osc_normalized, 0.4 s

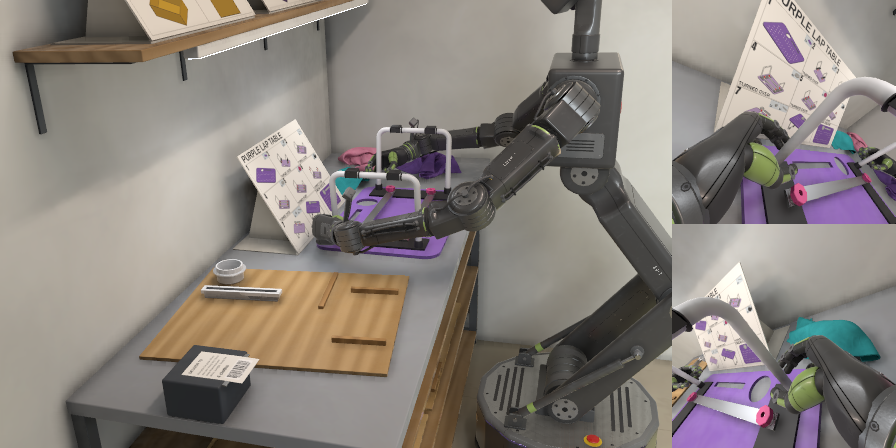R 621 -218 67, 0 93 -36, 100 1 0, 29, tips 15 25 124, 24 69 126, 6 69 126, -10 40 66, -21 39 59. L 621 216 69, 0 -96 -29, -100 0 0, 30, tips 15 -24 125, 23 -69 126, 6 -69 126, -10 -40 66, -21 -39 59. Base. Camera 33 1855 742, 31 -88 -36, -95 -32 -5

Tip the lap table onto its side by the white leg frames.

[-0.003, 0.004, -0.003, 0.000, 0.000, 0.000, 0.58, -0.001, 0.027, 0.006, 0.000, -0.035, 0.002, 0.000, -0.032, 0.000, 0.000, 0.000, 0.000, 0.000, 0.000, 0.000, 0.000, 0.000, 0.000, 0.000, 0.000, 0.000, 0.60, 0.001, -0.030, 0.000, 0.000, 0.043, 0.000, 0.000, 0.031, 0.000, 0.000, 0.000, 0.000, 0.000, 0.000, 0.000, 0.000, 0.000, 0.000]
